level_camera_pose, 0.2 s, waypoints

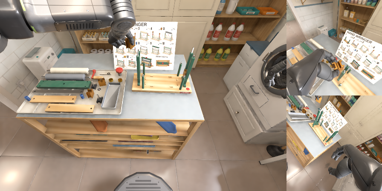R 395 278 255, 0 100 0, -34 0 94, 32, tips 15 23 124, 23 70 125, 6 71 126, -10 40 66, -22 39 60. L -64 289 540, 40 81 43, 83 -13 -54, 19, tips 15 -30 124, 24 -65 125, 6 -65 125, -10 -43 56, -22 -42 51. Base. Head 0 50. Camera 1439, 0 77 64, 100 0 0
R599569314500600500466500594032t500500500i500500500m500500500r500500500l500500500 L484572385540581543583487446019t500500500i500500500m500500500r500500500l500500500 B500500500 E500500

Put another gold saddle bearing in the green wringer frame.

Rr500500499 L488572390532581549591487462005t503474490i498513496m500513494l501500500
